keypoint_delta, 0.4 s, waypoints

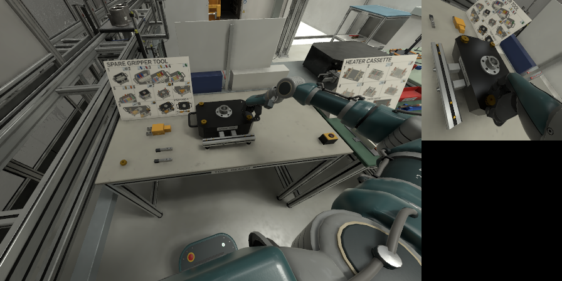R 184 467 503, -2 100 -1, -74 -1 67, 17, tips 9 25 125, 20 68 126, 7 45 70, -10 42 62, -22 40 56. Base. Head -17 52. Camera 1421, 0 79 61, 100 0 0

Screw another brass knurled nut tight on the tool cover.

R500500500488500511512500489t495515499i507485498m500500500r500500500l501500499 B500500500
